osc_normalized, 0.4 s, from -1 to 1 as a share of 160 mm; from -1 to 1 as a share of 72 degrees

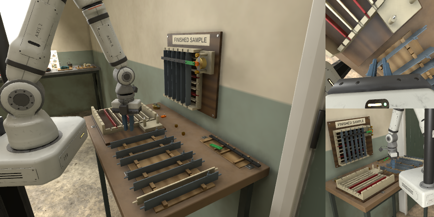R 356 150 59, 0 1 -100, 98 -20 0, 15. Base. Camera 493 -622 423, 1 94 -34, 100 -2 -3

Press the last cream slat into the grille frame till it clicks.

[0.313, -0.489, 0.002, 0.000, -0.001, -0.189, 0.72, 0.000, 0.000, 0.000]
